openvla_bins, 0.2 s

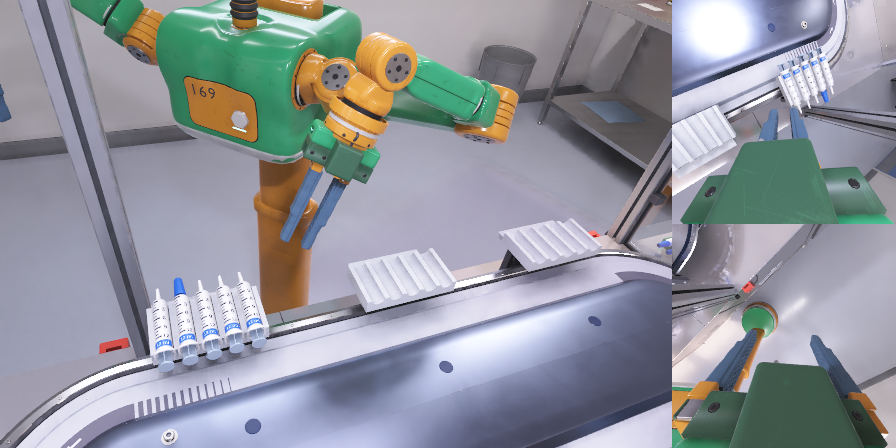R -503 -169 663, -8 76 65, -91 -32 27, 80. L -47 13 589, -44 83 34, -89 -35 -30, 17. Camera 744, 8 -76 -65

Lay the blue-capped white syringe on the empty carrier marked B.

128 127 129 128 128 128 255 107 145 124 137 105 122 54
